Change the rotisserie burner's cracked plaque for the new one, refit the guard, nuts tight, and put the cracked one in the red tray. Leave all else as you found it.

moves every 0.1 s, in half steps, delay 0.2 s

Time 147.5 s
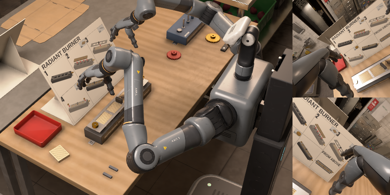C543 R476812669501600500412501548096t517487622i529606624m506607625r482607621e572792696 L455800578500600499588499452096t517513622i529394623m506393625r482393621e498803495

hold
R500496500 L500496500
R500488500e500488500 L500488500e500488500
R500476500e500476500 L500478500e502476499
R502466499e500466500 L502466499e502466499
R502456499e500460500 L502456499e499462503
R500446500e499454498 L500446500e497454503
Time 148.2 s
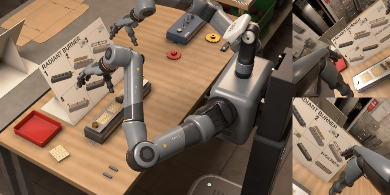C543 R476808669501600500412501548096t517487622i529606624m506607625r482607621e572790696 L455796578500600499588499452096t517513622i529394623m506393625r482393621e498800495

R500458500e500460500 L500458500e499460503
R500462500e500462500 L500462500e500462500
R500460500e500460500 L500460500e500460500
R500462500e500462500 L500460500e500460500
R500462500e500462500 L502460499e500462500
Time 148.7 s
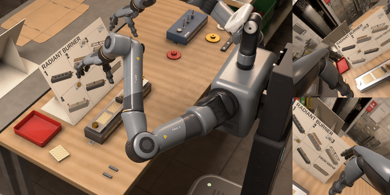C543 R476796669501600500412501548096t517487622i529606623m506607625r482607621e572779696 L455784578500600499588499452096t517513622i529394623m506393625r482393621e498789495

R500462500e500462500 L500462500e500462500
R500462500e501462502 L501464502e500462500
R502458499e501458502 L500458500e500458500
R502456499e501456502 L500456500e500456500
R501454502e500454500 L502454499e500454500
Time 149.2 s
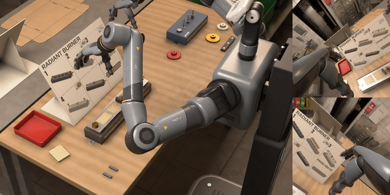C543 R476786669501600500412501548096t517487622i529606623m506607625r482607621e572768696 L455773578500600499588499452096t517513622i529394623m506393625r482393621e498778495

R500456500e500456500 L502456499e500454500
R500456500e500456500 L500454500e500454500
R500456500e500456500 L500456500e500456500
R500456500e500456500 L500456500e500456500
R500462500e501458502 L500462500e501458497
